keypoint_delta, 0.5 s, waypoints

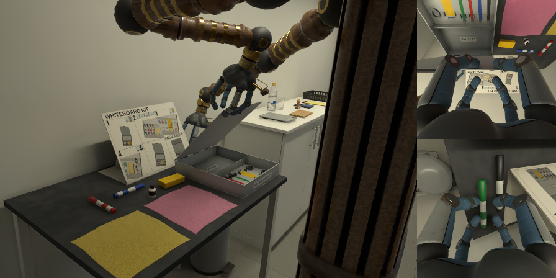R -65 528 1567, -24 93 -29, -96 -26 -4, 50, tips 0 -35 179, 35 0 179, 0 35 179, -34 0 179. L 76 237 1163, -33 91 25, 9 30 -95, 50, tips 0 35 179, 35 0 179, 0 -35 179, -35 0 179. Base. Camera 560, 2 30 95, 100 -6 0

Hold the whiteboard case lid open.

R492509489534505536522521532t500500500i500500500m500500500r500500500 L500500500500498504501501495t500500500i499499500m500499500r499500500 B500500500
